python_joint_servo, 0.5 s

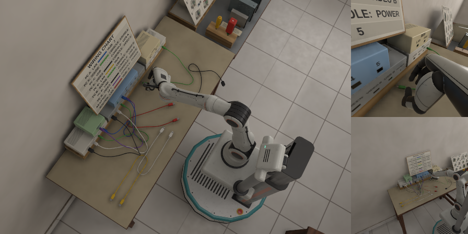R joints 0 12 112 -67 36 115, 710 -75 30, 43 16 -89, 35 -94 0, 9, tips 24 45 154, 25 88 157, 9 61 105, -14 57 93, -30 55 84. Torso joints 375. Base. Camera 199 660 1973, 13 -31 -94, -85 -52 6
arm.servo_j([-0.005, 0.215, 1.954, -1.174, 0.636, 1.999])
arm.gripper.move(0.009)
arm.move_thumb(0.024, 0.045, 0.154)
arm.move_index(0.025, 0.088, 0.157)
arm.move_middle(0.009, 0.061, 0.105)
arm.move_ring(-0.014, 0.057, 0.093)
arm.move_little(-0.030, 0.055, 0.084)
torso.move(0.375)
base.move(0.000, 0.000, 0.000)

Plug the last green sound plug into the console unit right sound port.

arm.servo_j([-0.019, 0.317, 1.904, -1.238, 0.635, 2.095])
arm.move_thumb(0.024, 0.045, 0.155)
arm.move_index(0.025, 0.088, 0.156)
arm.move_middle(0.008, 0.062, 0.105)
arm.move_little(-0.030, 0.055, 0.085)
